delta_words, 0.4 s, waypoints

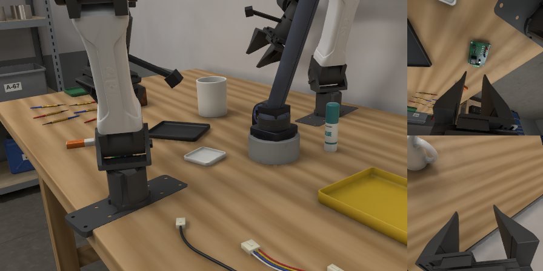R 141 198 1218, -49 84 22, -29 -40 87, 75. L -165 233 746, -23 97 10, -52 -4 -85, 36. Camera 319, -2 34 94, 100 5 0

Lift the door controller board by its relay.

L left 1 down 48 away 5 tipaway 1 ccw 2 tipright 2 close 9
